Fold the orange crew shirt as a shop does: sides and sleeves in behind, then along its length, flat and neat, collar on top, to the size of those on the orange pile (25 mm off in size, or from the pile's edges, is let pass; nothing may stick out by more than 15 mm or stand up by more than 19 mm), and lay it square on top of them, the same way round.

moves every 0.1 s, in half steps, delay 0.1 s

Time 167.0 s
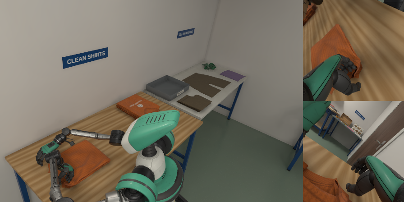C531 R367778491479594474440466427042t515518624i521575625m504575625r488576622l473578609e473745526 L406777461479594474440466427042t515482624i521425625m504425625r487425621l473423609e436727383

R503450503 L503450503e499474502
R505452505 L505454505
R505468505 L505468505
R504490501
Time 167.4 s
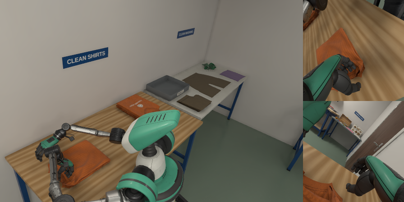C531 R368768492478594474440466427042t515518624i521575625m504575625r488576622l473578609e473742527 L407768462478594474441466427042t515482624i521425625m504425625r487425621l473423609e436723383

hold
hold
hold
R511500507
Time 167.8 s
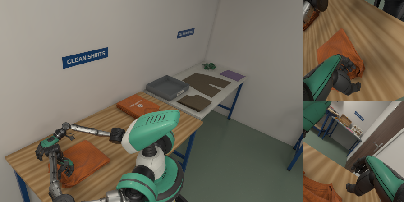C531 R368768492479594474440466427042t515518624i521575625m504575625r488576622l473578609e473742528 L407767462479594474440466427042t515482624i521425625m504425625r487425621l473423609e436722384

R519502513
R526506519
R528506518
R532512521
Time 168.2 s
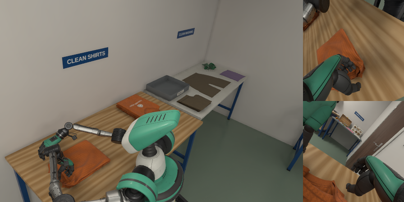C531 R372769494478594474440466427042t515518624i521575625m504575625r488576622l473578609e475745531 L407767462479594474440466427042t515482624i521425625m504425625r487425621l473423609e436722384

R532518521
R530522518
R527522515
R524524512
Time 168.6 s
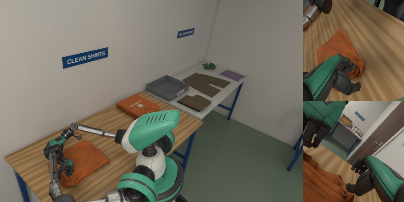C531 R378772498478594474440466427042t515518624i521575625m504575625r488576622l473578609e481752537 L407767462479594474440466427042t515482624i521425625m504425625r487425621l473423609e436722384

R520526509
R515526506
R511520505
R506514502
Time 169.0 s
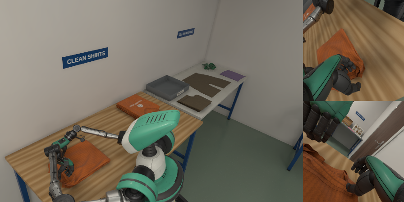C531 R382778500479594474440466427042t515518624i521575625m504575625r488576622l473578609e485756539 L407767462479594474440466427042t515482624i521425625m504425625r487425621l473423609e436722384

R502504501
hold
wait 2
R502504499
R502510499
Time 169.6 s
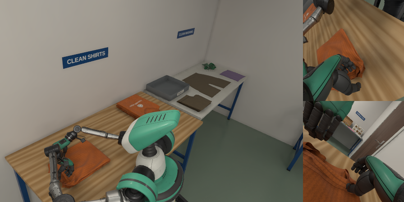C531 R382779500479594474440466427042t515518624i521575625m504575625r488576622l473578609e486757540 L407767462478594474440466427042t515482624i521425625m504425625r487425621l473423609e436722384

R502516499
R501518498
R501518498
R501514498
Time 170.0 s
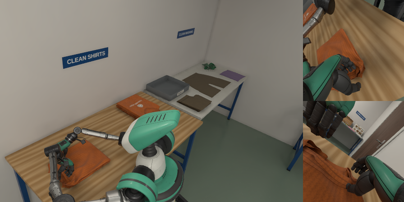C531 R382782500479594474440466427042t515518624i521575625m504575625r488576622l473578609e486758539 L407767462479594474440466427042t515482624i521425625m504425625r487425621l473423609e436722384

R497508495
R492502492
R487500488
R485498486
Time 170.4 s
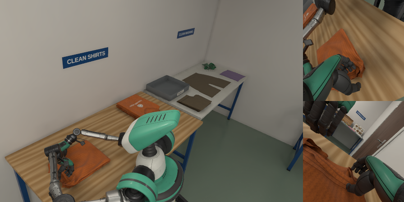C531 R381784499479594474440466427042t515518624i521575625m504575625r488576622l473578609e486759538 L407767462478594474440466427042t515482624i521425625m504425625r487425621l473423609e436722384

R484500483
R482500483
R480500480
R480500480
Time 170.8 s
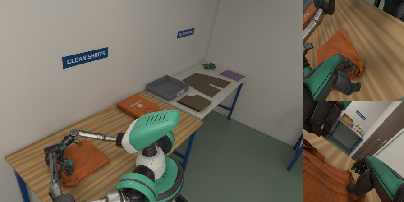C531 R378784495479594474440466427042t515518624i521575625m504575625r488576622l473578609e483757535 L407767462478594474440466427042t515482624i521425625m504425625r487425621l473423609e436722384

R482500481
R483500485
R487500486
R488500489
